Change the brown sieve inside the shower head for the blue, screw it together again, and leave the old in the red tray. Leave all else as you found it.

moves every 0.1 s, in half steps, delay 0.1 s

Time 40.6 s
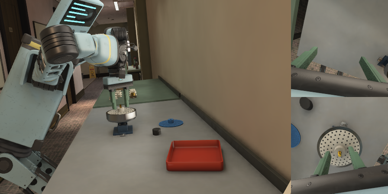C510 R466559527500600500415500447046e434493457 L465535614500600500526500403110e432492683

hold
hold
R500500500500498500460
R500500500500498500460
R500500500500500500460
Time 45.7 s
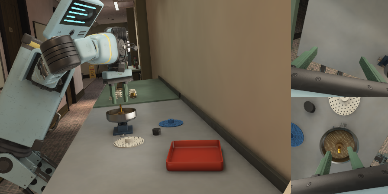C510 R466554527500600500415500447041e435500455 L465535614500600500526500403110e432492683

R500546500e503516498
R500530500e504514500
R500514500
hold
hold
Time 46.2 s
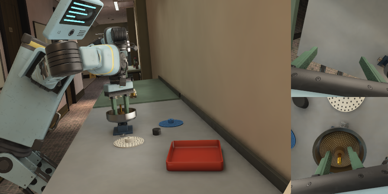C510 R466565527500600501415500447041e436503455 L465535614500600500526500403110e432492684

hold
R500500500500500500460
R500500500500500500460
R500500500500500500460
hold
hold
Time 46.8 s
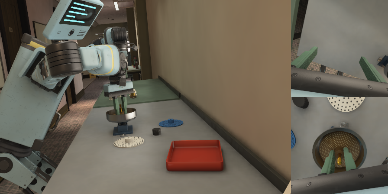C510 R466565527500600501415500447022e436503455 L465535614500600500526500403110e432492684

hold
R500492500
R500478500
R500458500
R500440500
R502430499
R502422499
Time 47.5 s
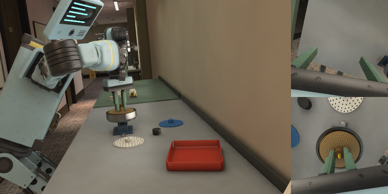C510 R466558527500600501415500447022e435501455 L465535614500600500526500403110e432492684

R507428489
R518444471
R534474448
R550488427498500501500
R558494416
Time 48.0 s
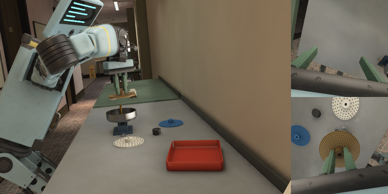C510 R471542521500600501415501447022e432500454 L465535614500600500526500403110e432492684

R558496413
R557500411498500501500
R559502410
R560502412
R560504412
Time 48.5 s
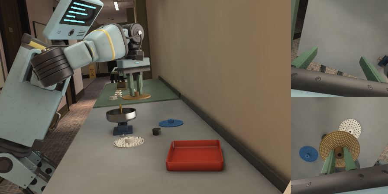C510 R487541497499600501415500447022e428508450 L465535614500600500526500403110e432492684

R559506410
R559506410e514490508
R559510410498500501500e520490511
R559514410e525484515
R559520410e530478520
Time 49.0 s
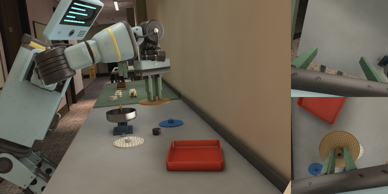C510 R504542473499600501415500447022e431507452 L465535614500600500526500403110e432492684

R557526411e536476526
R556536417
R553548421
R545562430
R535576445
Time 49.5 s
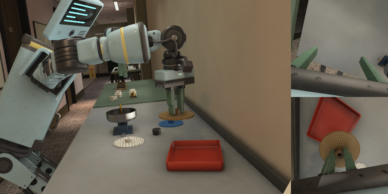C510 R519551451499600501416500446022e442502460 L465535614500600500526500403110e432492683

R524574465497500499500
R512560484
R504538495
R502516499
hold
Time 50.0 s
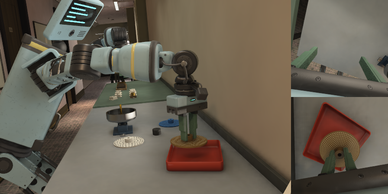C510 R525568443500600500416500446022e451507465 L465535614500600500526500403110e432492683

hold
R500500500
R508504498
R520510495
R524524498
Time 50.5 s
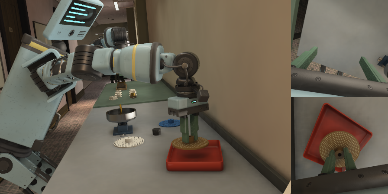C510 R526569442500600501416500446022e452508466 L464535614500600500526500403110e432492683

R513544499497500499500
R503548498
R498538497
R500522500
hold
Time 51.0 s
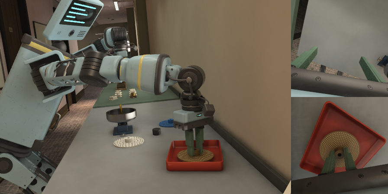C510 R529580442500600500415500447022e457514470 L465535614500600500526500403110e432492683

hold
hold
hold
R500500500500500500526
hold
hold
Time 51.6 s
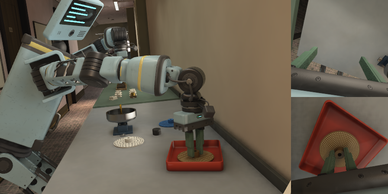C510 R529580442500600500415500447030e457514470 L465535614500600500526500403110e432492683

hold
R499490498
R500472500
R498460513
R497456534
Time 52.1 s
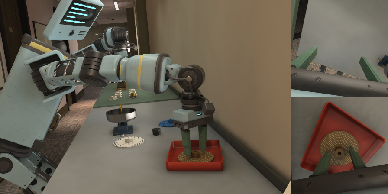C510 R529577442500600500415500447048e457513470 L465535614500600500526500403110e432492683

R494462557
R493472580
R492480595
R491486600
R490490603
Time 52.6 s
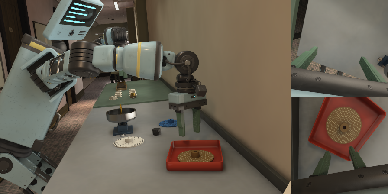C510 R527567459500600499415500447048e449505464 L465535614500600500526500403110e432492683

R491494600502500499500
R491494600
R491496600
R491496600
R491498600
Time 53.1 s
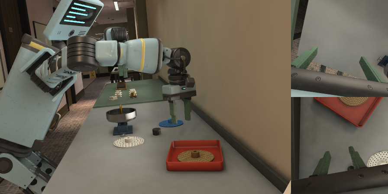C510 R524565487500600500415500447048e449500465 L465535614500600500526500403110e432492683

R491500600
R491502600500500500500
R493502599
R493502599
R492508597502500499500e530494540
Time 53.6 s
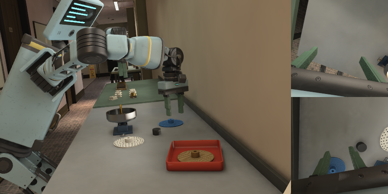C510 R520566515500600500415500447048e456495474 L465535614500600500526500403110e432492683

R491514593501500497500
R492520574
R496522549
R498518524
R501510509
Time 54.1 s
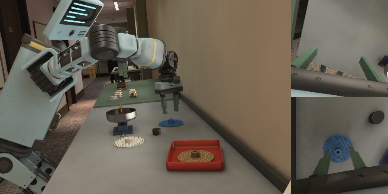C510 R518570537500600500415500447048e463493485 L465535614500600500526500403110e432492683

hold
hold
hold
R499506510
R498516520
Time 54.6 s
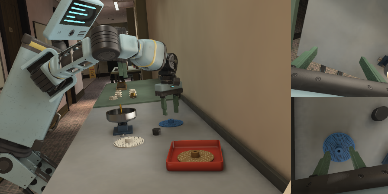C510 R518572539500600500415500447048e464494485 L465535614500600500526500403110e432492683

R498532517
R500542507
R500538500
R500526500
R500512500
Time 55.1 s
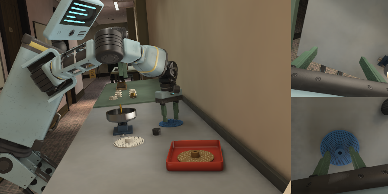C510 R517580542500600500415500447048e466496488 L465535614500600500526500403110e432492683

hold
R500500500
hold
R500500500500498500460
R500500500500498500460
R500500500500500500462
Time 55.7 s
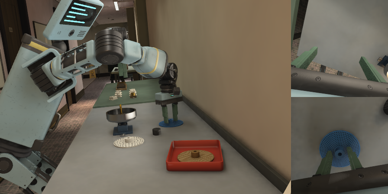C510 R517581542500600500416500446031e466497488 L465535614500600500526500403110e432492683

hold
R500496500
R500482500
R499462498
R493434500
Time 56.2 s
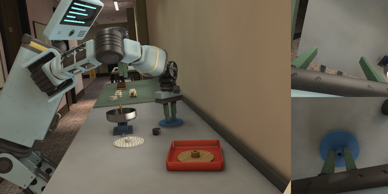C510 R517579541500600500416500446022e466496488 L465536614500600500526500403110e432492683

R483414498
R468408493
R454414488
R436426486
R423440482
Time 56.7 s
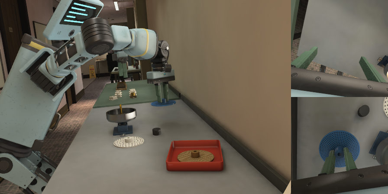C510 R509556539501600500416501446022e458487482 L465535614500600500526500403110e432492684

R412456479501500502500
R405472476
R401486476
R401496476
R404502477501500502500
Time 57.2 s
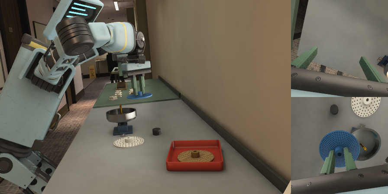C510 R481546531501600500416500446022e441488464 L465535614500600500526500403110e432492684

R412508479
R438518485e475540468
R465522492e490532483
R485516497
hold
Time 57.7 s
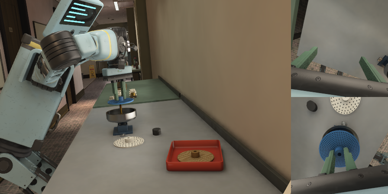C510 R466550528500600500415500447022e435497456 L465536614500600500526500403110e432492684

hold
hold
R500502500
R498506501
R498514501
R500522500
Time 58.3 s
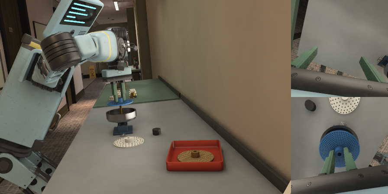C510 R466551528500600500415500447022e435497456 L465535614500600500526500403110e432492683

R500526500
R500528500
R500528500
R500526500
R500526500
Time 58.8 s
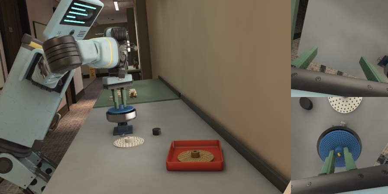C510 R466558528500600500415500447022e435500456 L465535614500600500526500403110e432492683

R500528500
R500528500
R498524501
R500514500
R500504500
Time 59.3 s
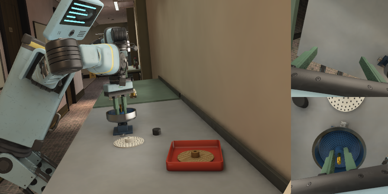C510 R466565528500600500415500447023e436501456 L465535614500600500526500403110e432492683

hold
hold
R500502500500500500525
hold
hold
hold
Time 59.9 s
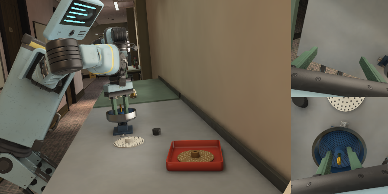C510 R466566528500600500415500447045e436501456 L465536614500600500526500403110e432492683

hold
hold
R500490500
R500472500
R500452500
R502438499
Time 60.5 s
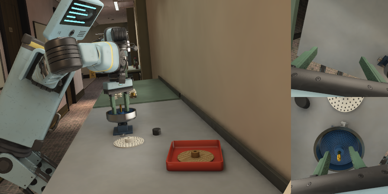C510 R466561528500600500415500447047e436501456 L465535614500600500526500403110e432492683

R503436489
R505442472
R511458447
R517480421
R519502406
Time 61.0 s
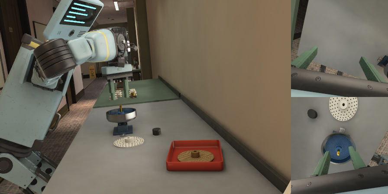C510 R468547519500600500415500447047e431502453 L465535614500600500526500403110e432492684

R521518400
R519536406498500501500
R516554417e464590493
R514572432498500501500e461576497
R509586451e460558498
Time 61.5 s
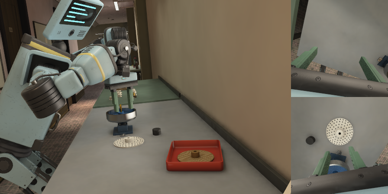C510 R473555494500600501415501447047e420529447 L465535614500600500526500403110e432492684

R505582472e466532497
R502562487
R500538496
R500516500
hold
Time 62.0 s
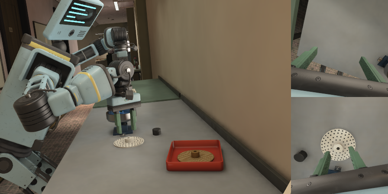C510 R474571488500600500415500447047e412538446 L465535614500600500526500403110e432492684

hold
R504510502
R506522506
R505530504
R504532502
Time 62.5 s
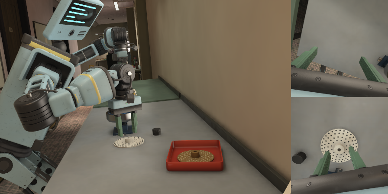C510 R475575489500600500415500447047e412538446 L465535614500600500526500403110e432492683

R501528502
R500520500
hold
R498502501
hold
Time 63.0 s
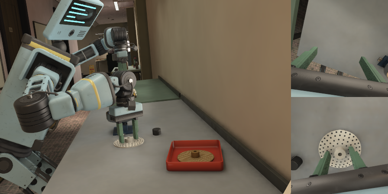C510 R476580489500600500415500447047e412539447 L465535614500600500526500403110e432492683

R500500500
R500500500500500500460
R500500500500500500460
R500500500500500500460
R500500500500500500472
